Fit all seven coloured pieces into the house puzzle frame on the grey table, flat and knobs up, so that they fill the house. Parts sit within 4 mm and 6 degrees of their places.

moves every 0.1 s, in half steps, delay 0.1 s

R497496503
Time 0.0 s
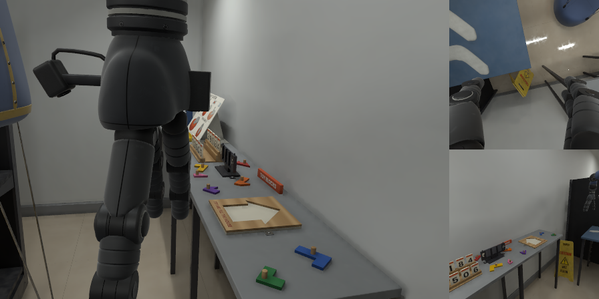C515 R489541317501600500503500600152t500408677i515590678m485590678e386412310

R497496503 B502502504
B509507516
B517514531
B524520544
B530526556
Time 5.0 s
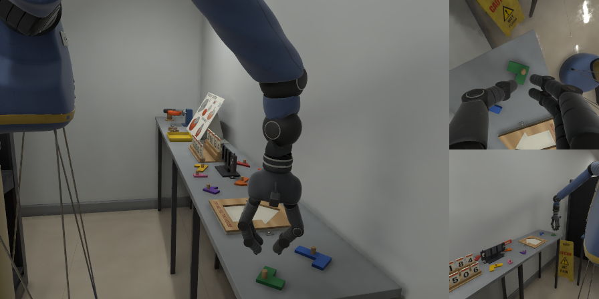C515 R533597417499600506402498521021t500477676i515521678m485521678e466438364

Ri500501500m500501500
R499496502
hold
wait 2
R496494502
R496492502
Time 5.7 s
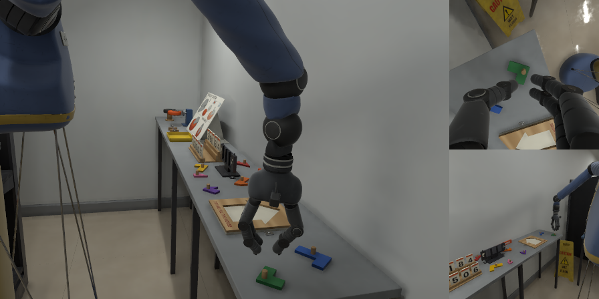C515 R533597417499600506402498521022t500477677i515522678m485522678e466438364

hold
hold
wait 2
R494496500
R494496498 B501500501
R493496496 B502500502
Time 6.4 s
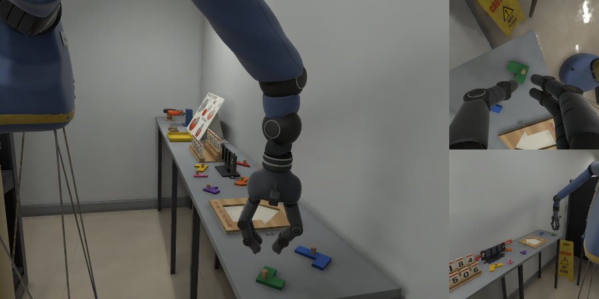C515 R533596417499600506402498520022t500477677i515522678m485522678e466438363

R491496495 B502500502
R488496492498502499500 B503500503
R485496490 B504500503
R484498488500502500500 B504500503
R483496486 B505500504
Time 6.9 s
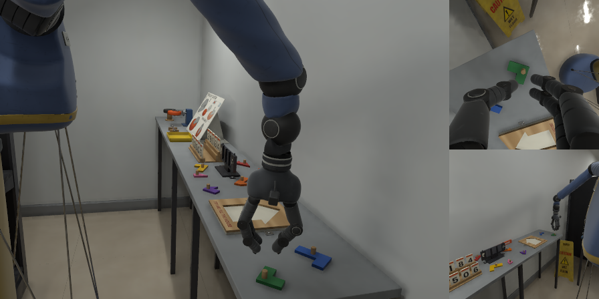C515 R533596417500600506402498521022t500477677i515522678m485522678e466439362

R480496483500502500500 B506500505
R480496483 B506500506
R479496481500502500500 B506500506
R476496481 B507500506
R473496479499502501500 B507500506
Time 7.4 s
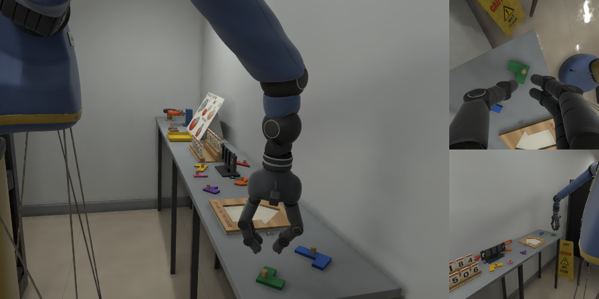C515 R533596417500600506402498520022t500477677i515522678m485522678e466439362

R475496480499504501500 B507500506
R474496478 B507500506
R475496477500502500500 B507500506
R477496478500502500500 B507500506
R475498479500502500500 B507500506
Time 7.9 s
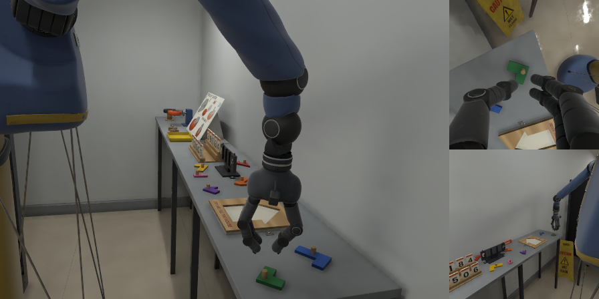C515 R533596417499600506402498520022t500477677i515522678m485522678e469434365

R476498479500502500500 B507500506
R477496481499502499500 B507500506
R480496483499502499500 B507500506
R481496485500502500500 B506500505
R482496485 B505501504
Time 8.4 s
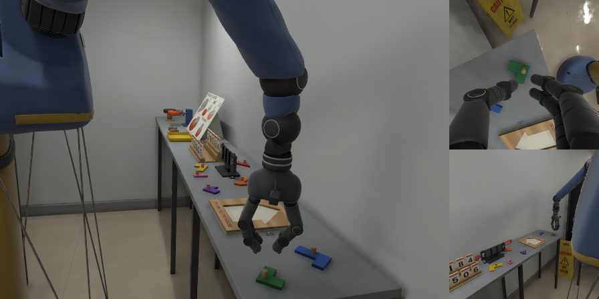C515 R533596417499600505402498520022t500477677i515522678m485522678e473429369

R483496486500502500500 B504501504
R483496489 B504500504
R489496491500502500500 B503500503
R493498493 B502500502
R493496496 B502500501
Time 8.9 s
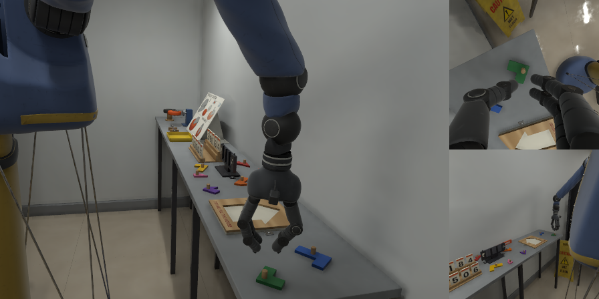C515 R533596418499600506402498521022t500477677i515522678m485522678e475426372

hold
hold
hold
Re497516491
Re490528481
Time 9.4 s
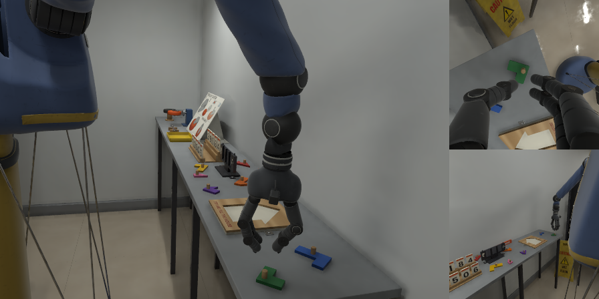C515 R533596418499600505402498521022t500477677i515522678m485522678e474426371

Re486534477
Re485536476
Re486538477
Re486532480
Re488534481
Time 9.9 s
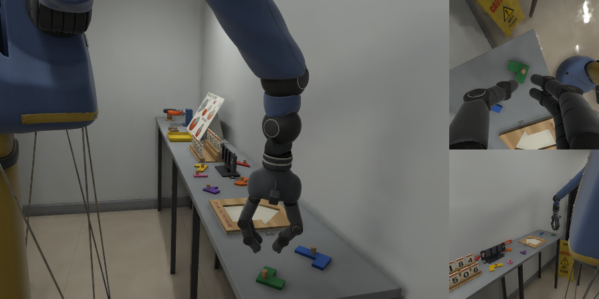C515 R533596417499600506402498521022t500477677i515522678m485522678e470433366

Re488534481
Re489534483
Re492534486
Re487532484
Re490530487
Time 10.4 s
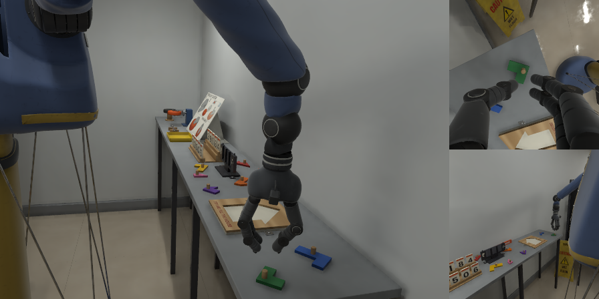C515 R533596417499600506402498521022t500477677i515522678m485522678e466440361

Re492528489
Re492524489
Re492526489
Re494526491
Re494526491
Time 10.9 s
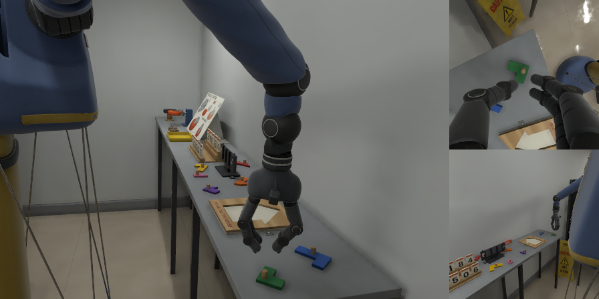C515 R533596417499600506402498521022t500477677i515522678m485522678e463446359

Re496526493
Re497524494
R497498503e497522494
Re493522493
hold
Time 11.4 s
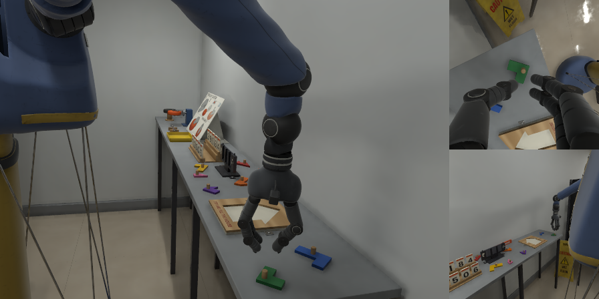C515 R533596418499600506402498521022t500477677i515522678m485522678e461451356

Re494518494
hold
Re499518496
Re497522494
hold
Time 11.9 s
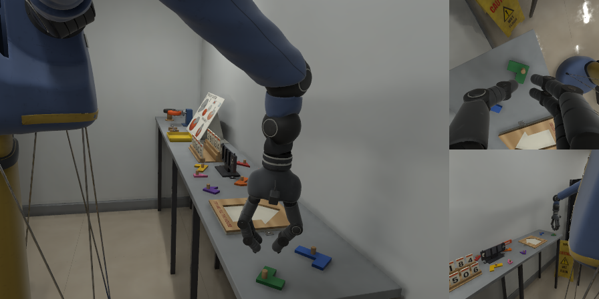C515 R533596417499600506402498521022t500477677i515522678m485522678e460455355

Re496518496
hold
Re496518496
hold
Re496516496
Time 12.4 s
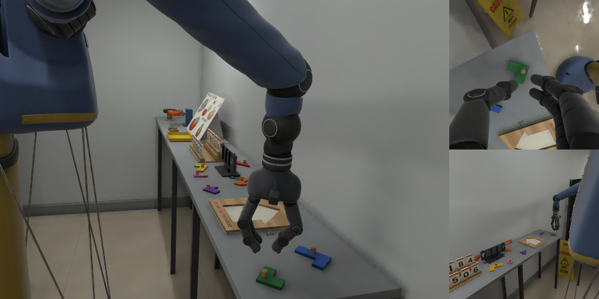C515 R533596418499600506402498521022t500477677i515522678m485522678e458458354

hold
Re496516496
hold
Re497514497
hold
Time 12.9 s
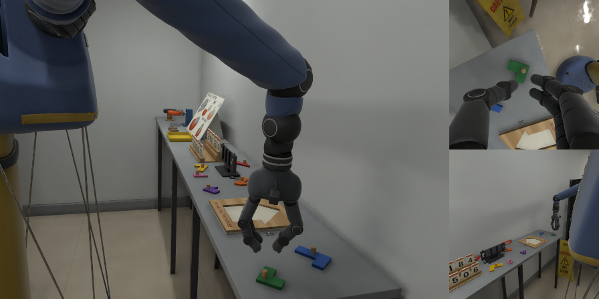C515 R533596417499600506402498521022t500477677i515522678m485522678e457461353

Re497516497
hold
hold
Re497514497
hold
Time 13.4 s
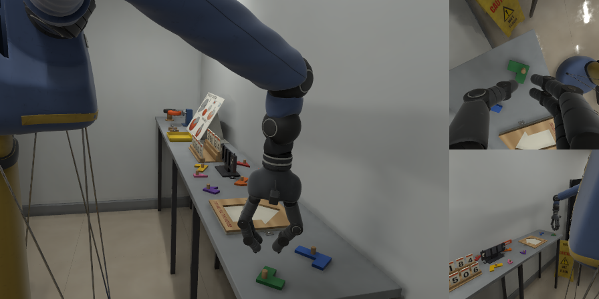C515 R533596417499600506402498521022t500477677i515522678m485522678e456464352

hold
hold
hold
R499532499t500501500i500499500m500499500
R499564496
R497564497
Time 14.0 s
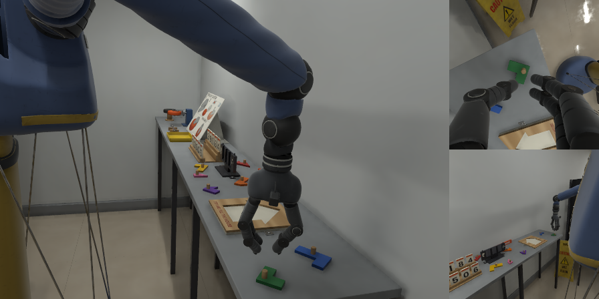C515 R533603417499600505402498521021t500478677i515521678m485521678e458467354

R497546497
R497522500
R496504501
hold
hold
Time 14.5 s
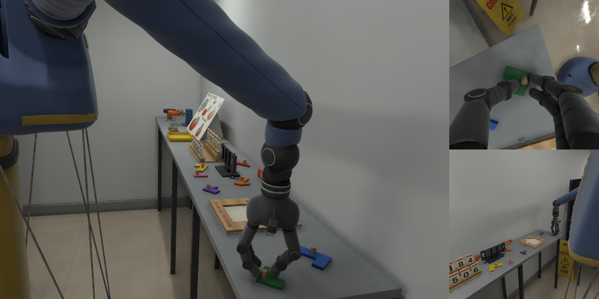C515 R533610417499600505402498521020t500478677i515521678m485521678e460468354

hold
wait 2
Rt500504500i500497501
hold
Rt500505500i500497500
Ri500495499
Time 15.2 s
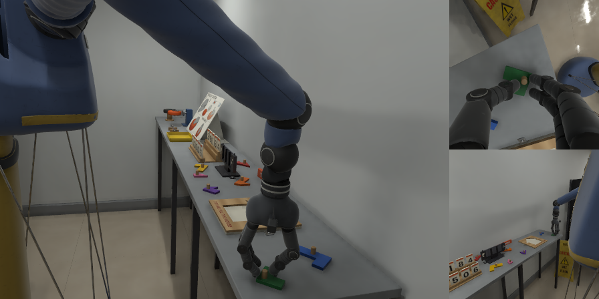C515 R533610417499600505402498521015t500482677i515518679m485521678e460468355

Ri500495499
Ri500495499
Ri500495499
Ri500495499
Rt500501500i500495499
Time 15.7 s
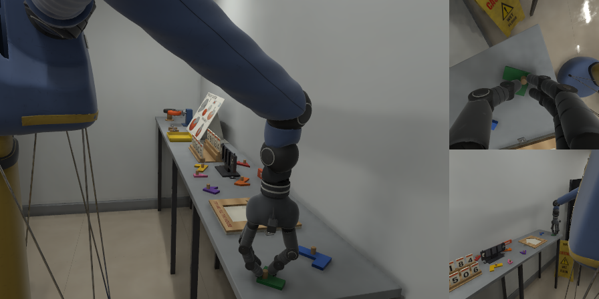C515 R533610417499600505402498521011t500483677i515513678m485521678e460468355

Rt500502499i500495498
Rt500503499i500494498
Rt500504498i500494497
Rt500504498
R496490501t500505498i500494498
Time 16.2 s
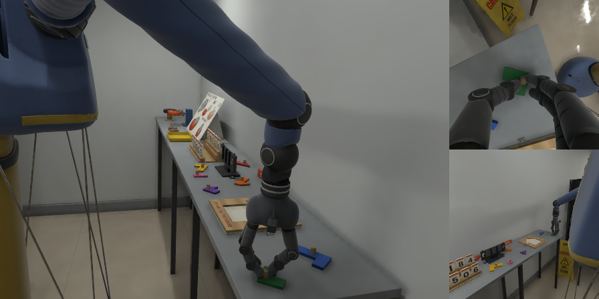C515 R533610417499600505402498521010t500483677i515511677m485521678e460468355

R496478501
R499460501
R499446501
R499440501e483496491
R497446500
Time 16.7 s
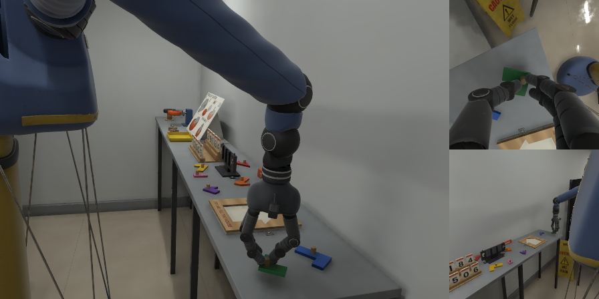C515 R533600417500600505402498521010t500484676i515511678m485521678e456465353

R499464501
hold
hold
hold
R488490545500490500500
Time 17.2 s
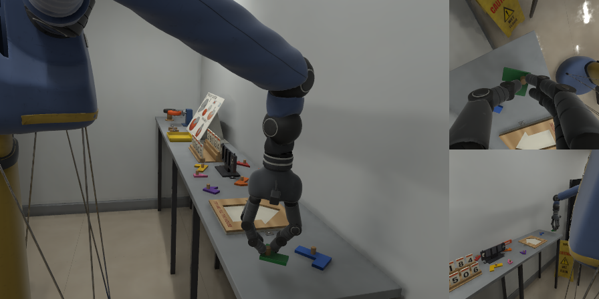C515 R534596417499600505402498521010t500484676i515511678m485521678e455465352

R478482592499478501500
R474484617499470501500
R474488628499466501500
R471490631499462501500
R471490628497460503500
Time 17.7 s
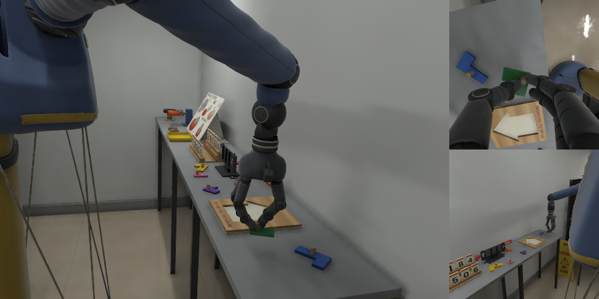C515 R527593447497600504400498493009t500484676i515511678m485521678e471473360

R471490628499460504500
R471494631500462503500e590540569
R473502624499466501500
R476512613499472501500
R479536579499482501500
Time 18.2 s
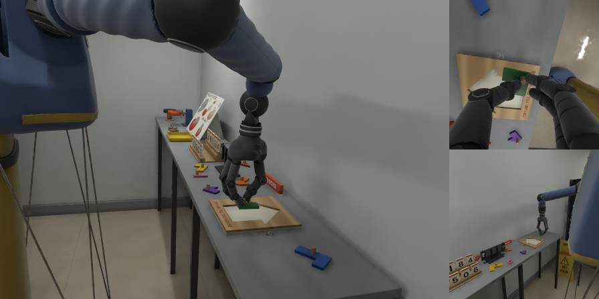C515 R521593481495600501408496460009t500484676i515511678m485521678e496485381

R487552541
R494548514
R496532501503500500500
R497516500
R496506501
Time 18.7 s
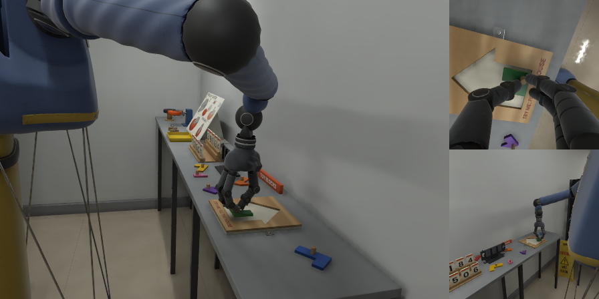C515 R519605486494600501410495457009t500484676i515511678m485521678e500491386

hold
hold
hold
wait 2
R497498500
hold
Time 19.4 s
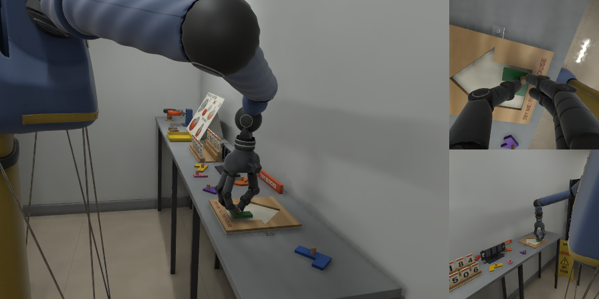C515 R519605486494600501410495457009t500484676i515511678m485521678e500491386

R497498500499500499500
hold
hold
R496498499
R494498497500502497500
R494500497
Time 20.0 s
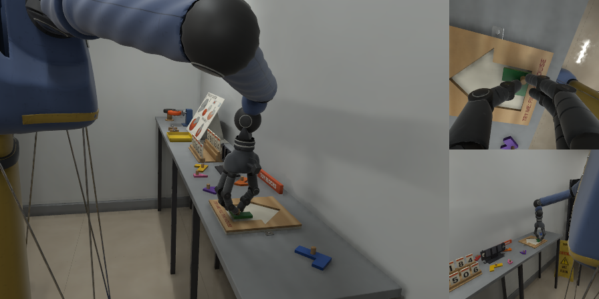C515 R519605486496600501409496458009t500484676i515511678m485521678e499491385

R497502500
R499506501
R499508501
R497506497
R494502494
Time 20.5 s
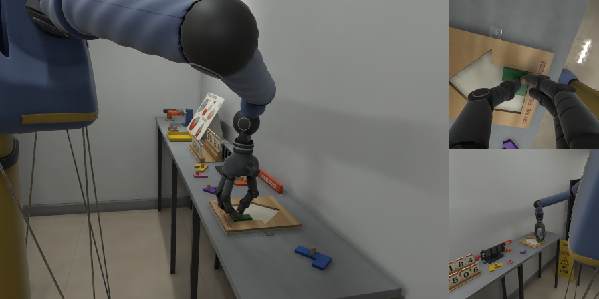C515 R519608485496600501409496458009t500484676i515511678m485521678e499492385

R493502496
R496504499
hold
R497500500
hold
hold
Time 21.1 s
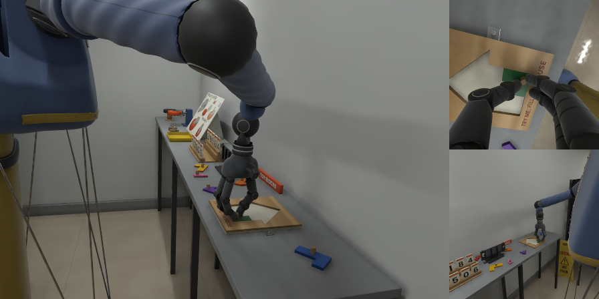C515 R519609485496600501409497458009t500484676i515511678m485521678e499492385

Rt500496499i500503499
Rt500497499i500503500
Rt500497499
Rt500496500i500503500
Rt500498501i500503500
Rt500500501i500504500
Rt500501501i500504501
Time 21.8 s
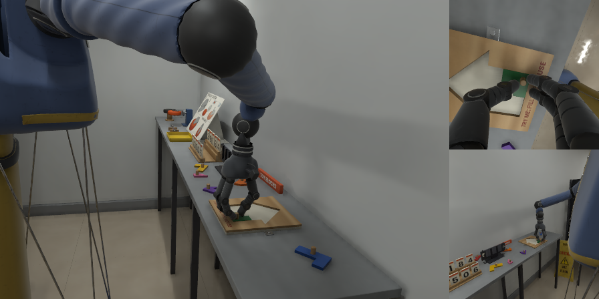C515 R518609485496600501409496458017t500479676i515515677m485521678e499492385

Ri500504501
hold
Ri500502500
hold
hold
R496464507500496500500t500497500i500502500m500501500
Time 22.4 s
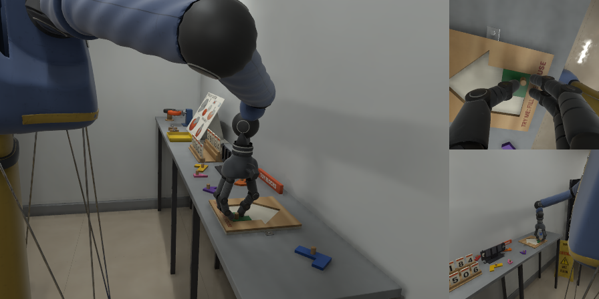C515 R519609485496600501409497458018t500480677i515520678m485521678e499492385

R490434518500488500500
R478436555500470500500
R463458594500452500500e557514567
R456478615501438501500e571522596
R453492621501428501500e575518611
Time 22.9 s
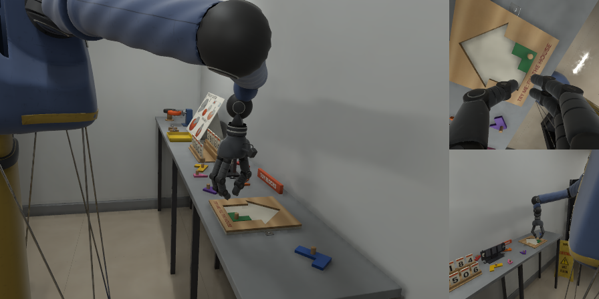C515 R512596503496600500429498429022t500477677i515522678m485522678e510493398

R452498617501426501500e572508617
R453498615501424501500e569500625
R453498613501428501500e561500625
R455498611501434501500e554496627
R459496598501446501500e544480617
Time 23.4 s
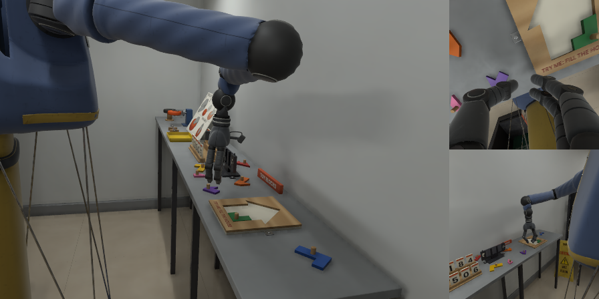C515 R500597534496600498491498400022t500477677i515522678m485522678e529494435

R466496580501460501500e534460601
R477498559501474501500e525452577
R484498538501484501500e515458550
R490496521e507476521
hold
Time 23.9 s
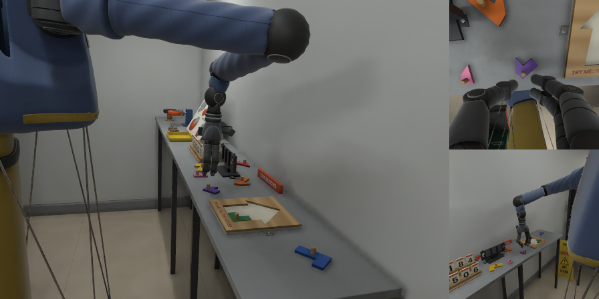C515 R494597549495600497515498401022t500477677i515522678m485522678e535483456

hold
hold
R497498500
hold
hold
R493530498t500502499i500498499m500498499e501494504
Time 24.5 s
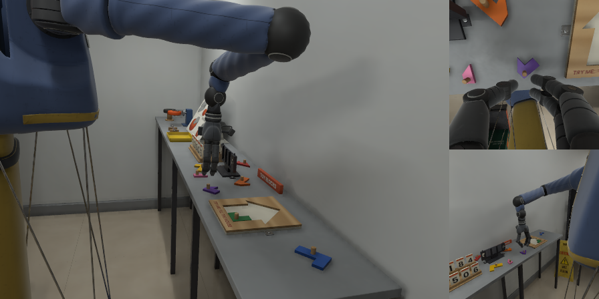C515 R494597549495600498514498401022t500477677i515522678m485522678e535483455

R490560496t500505499i500496499m500496499e504484518
R494560497t500501500i500499500m500499500e504486518
R497544500t500503499i500498499m500497499e501500507
R497522500t500498501i500501501m500501501e499510496
R497504500
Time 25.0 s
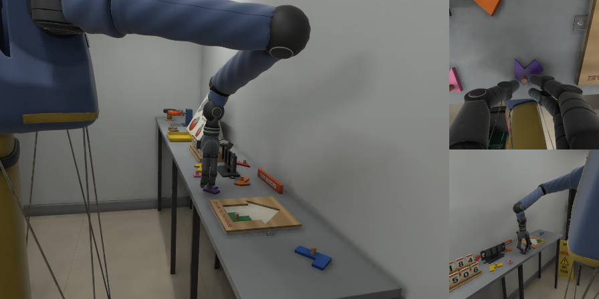C515 R493610548495600497514498401016t500480676i515519677m485519677e536482460

hold
Rm500501500
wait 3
Rt500504500i500497501
R497498500i500497500
Rt500505500i500496500
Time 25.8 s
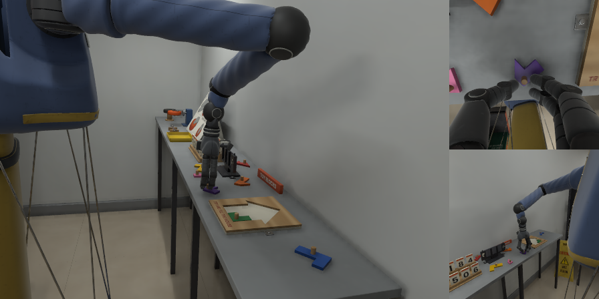C515 R493610548495600498514498401017t500480677i515520679m485521678e536482460

Ri500495499
Ri500495499
Ri500495499
Ri500495499
Ri500495499
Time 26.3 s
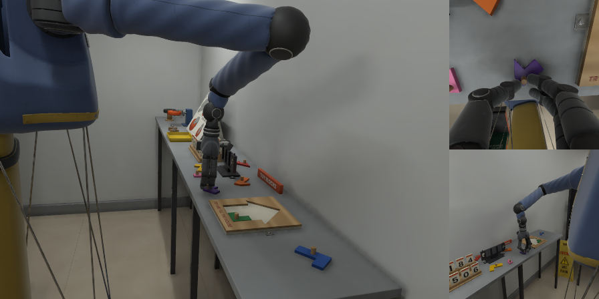C515 R493610548495600498514498401011t500483677i515514678m485521678e536482460

Rt500501500i500495499
Rt500502499i500494498
Rt500503499i500494498
Rt500504498i500494497
R497496500i500494497
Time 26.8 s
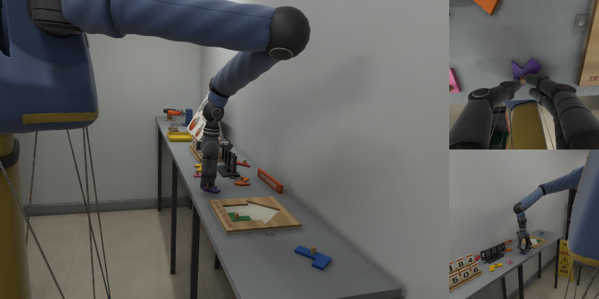C515 R493610548495600498514498401010t500483677i515511678m485521678e536482460

R497490500
R499480501
R499462501
R496446501
R496440501
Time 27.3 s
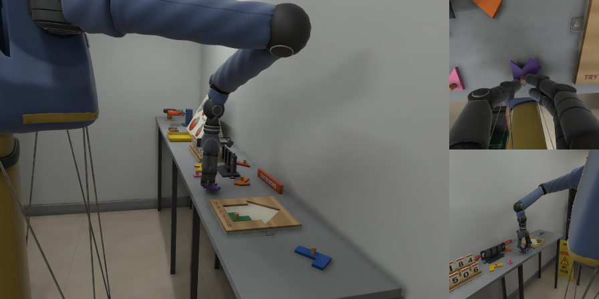C515 R493603548495600498514499401010t500484676i515511677m485521678e536478459

R497446500
R497468503
R499488501
hold
hold
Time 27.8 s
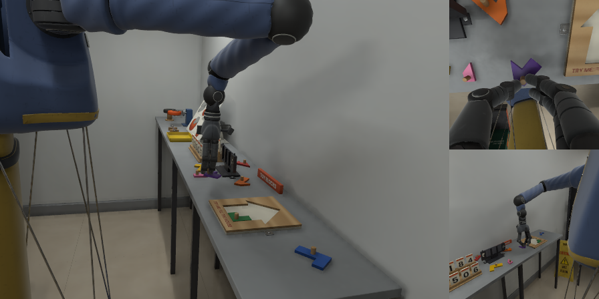C515 R493596548495600498514498401010t500484676i515511677m485521678e536473458

R523490472500528500500e491490448
R549484441500558500500
R557484427500574500500
R553490434500576500500
R550494440499578499500e469500405
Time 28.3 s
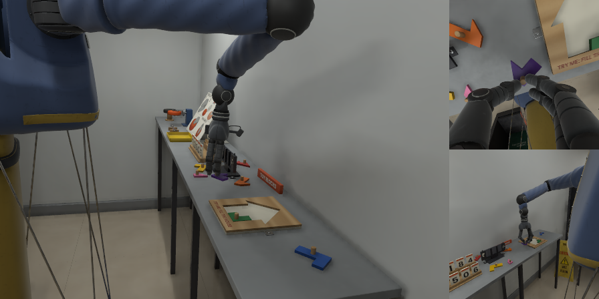C515 R505593534494600501464499407010t500484676i515511677m485521678e531472435

R546494447499578499500e470496418
R546492450499578499500
R543494450499576499500
R543494447499578499500
R543494447500578497500
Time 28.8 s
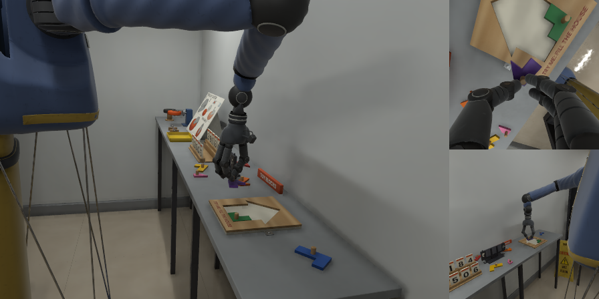C515 R519592520496600504410498456010t500484676i515511677m485521678e522473415

R545494445500578497500e463500433
R545494445500576497500e464496440
R547492445499576499500e465498444
R547496443499576499500e464506446
R555502436499578499500e464508449
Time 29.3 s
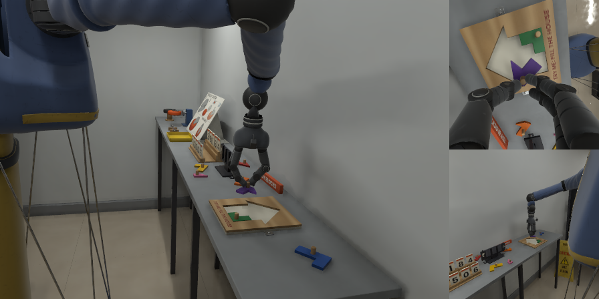C515 R531592505500600506402499521010t500484676i515511677m485521678e512473399

R556514434499572499500e468504456
R542536451500548497500
R523552472500524497500
R507548490499510499500
R499532499
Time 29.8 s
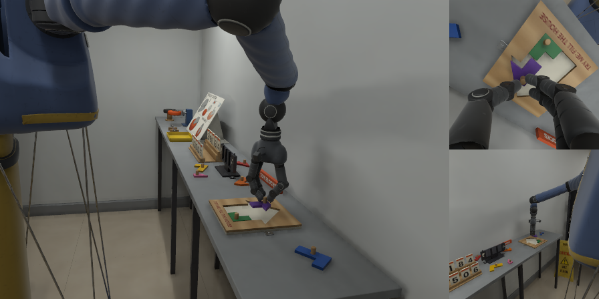C515 R543602492503600505423499563010t500484676i515511677m485521678e508476394

R496518501
hold
R496498501
hold
hold
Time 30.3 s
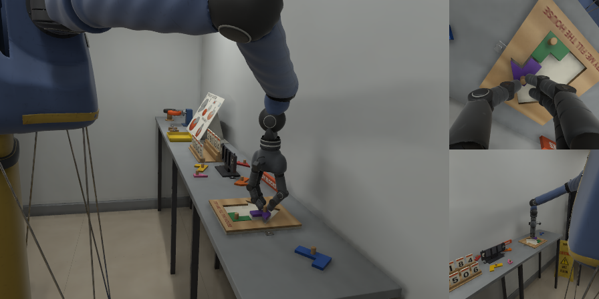C515 R542605492503600505423500563010t500484676i515511677m485521678e508477394

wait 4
R497496503
hold
hold
hold
R497500500501502501500
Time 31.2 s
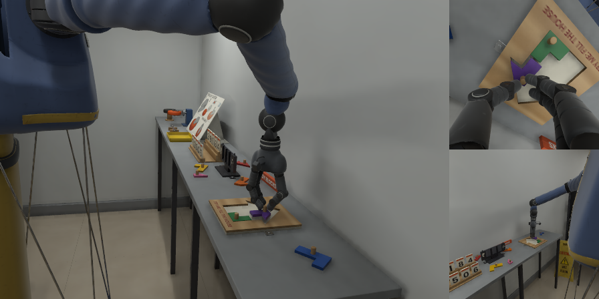C515 R542605493503600505422500563010t500484676i515511677m485521678e509477394

R497502500
R497502500
R499504501501500499500
R499506501
R496508499
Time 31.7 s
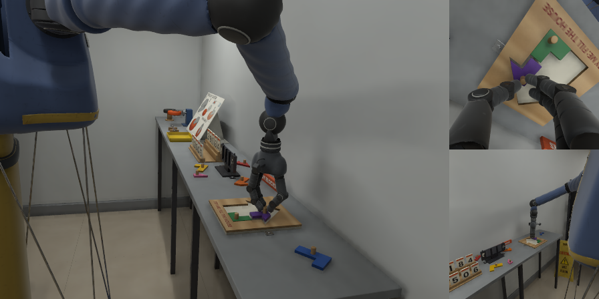C515 R542607493503600506423499564010t500484676i515511677m485521678e508478394

R496506496
R496504493
R496502496
R496502499
R497500500
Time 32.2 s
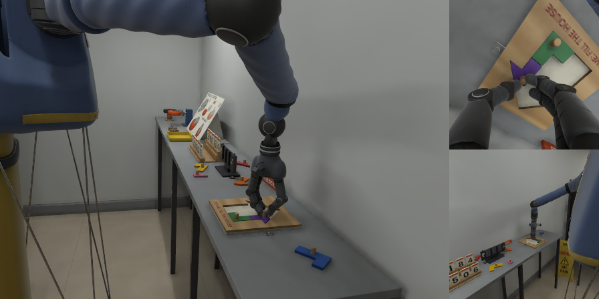C515 R542609491503600506423499564009t500484676i515511677m485521678e508479393

R497500500
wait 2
Rt500497500i500503500
Rt500496500
Rt500496500
Ri500503500
Rt500499500
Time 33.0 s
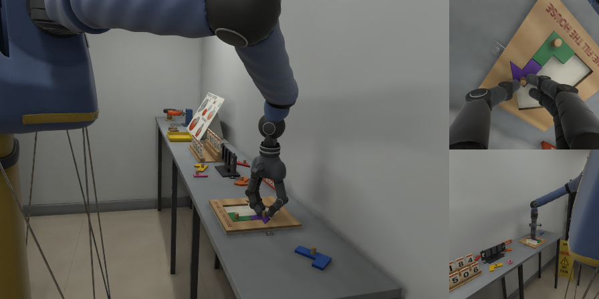C515 R542609491503600506423499564015t500480676i515514677m485521678e508479393

Rt500502500i500503499
Rt500502500i500503500
Rt500501500i500505501
hold
Rt500499500
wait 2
R494464506500498500500t500496500i500502500m500501500
